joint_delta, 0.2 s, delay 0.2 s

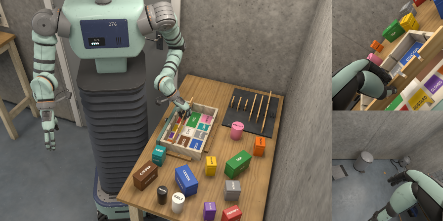R joints 18 13 -9 125 53 -129 66, 426 -193 264, 0 0 -100, 100 0 0, 81, tips 13 -10 103, 18 89 104, 3 90 105. L joints -37 21 -20 131 0 -105 115, 163 331 81, -2 7 -100, -46 -89 -6, 1, tips 13 -31 105, 18 -45 105, 4 -45 105. Torso joints 410. Base. Camera 1251 149 1136, -73 6 -68, 8 100 1

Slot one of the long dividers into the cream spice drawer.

L500503497492493513505499t501490497i500506498m500503498 B500500500
